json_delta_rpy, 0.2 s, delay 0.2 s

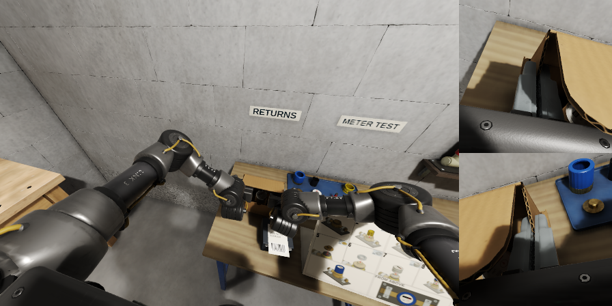R 613 -104 157, 93 -6 -35, -7 -100 -2, 2. L 620 78 156, 93 -2 -36, -2 -100 2, 2. Base. Head 14 39. Camera 133 21 732, 75 19 -63, 25 -97 0

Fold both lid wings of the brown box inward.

{"right": {"position": {"x": -0.4, "y": -0.2, "z": -0.3}, "rotation": {"roll": -0.1, "pitch": -0.3, "yaw": 0.0}, "grip": 0.00}, "left": {"position": {"x": 0.0, "y": 0.0, "z": -0.1}, "rotation": {"roll": -0.1, "pitch": -0.3, "yaw": 0.0}, "grip": 0.00}}
